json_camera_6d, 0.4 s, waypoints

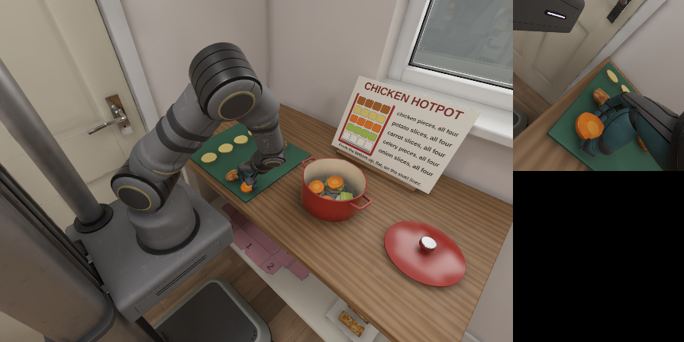R -27 44 854, 4 74 67, -64 -50 59, 41, tips 13 11 105, 18 65 106, 3 65 105. Base. Camera 625, -4 -74 -67
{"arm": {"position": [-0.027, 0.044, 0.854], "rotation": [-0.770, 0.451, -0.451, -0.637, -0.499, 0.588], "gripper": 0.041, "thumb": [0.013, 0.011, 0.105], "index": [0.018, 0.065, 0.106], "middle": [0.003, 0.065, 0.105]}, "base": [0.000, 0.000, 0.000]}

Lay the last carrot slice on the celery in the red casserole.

{"arm": {"position": [-0.023, -0.024, 0.790], "rotation": [-0.857, 0.368, -0.360, -0.513, -0.561, 0.649], "gripper": 0.027, "thumb": [0.013, 0.018, 0.104], "index": [0.018, 0.061, 0.105], "middle": [0.003, 0.062, 0.105]}, "base": [0.000, 0.000, 0.000]}
